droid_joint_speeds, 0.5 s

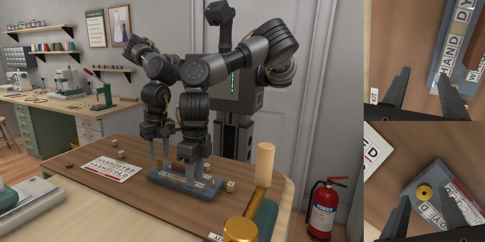R joints 109 -4 -116 74 -68 25 107, 567 -10 89, 0 0 -100, -88 47 0, 40. L joints 111 10 -128 74 -62 29 -114, 624 166 87, 0 1 -100, -100 -2 0, 40. Torso joints 721. Base. Camera 1103 445 433, -79 -53 -30, -55 84 -2

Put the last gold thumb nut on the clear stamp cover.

[0.02, 0.00, 0.01, 0.01, -0.01, 0.01, 0.00, 0.63, 0.00, 0.00, 0.00, 0.00, 0.00, 0.00, 0.00, 0.63, 0.000, 0.000, 0.000, 0.000]
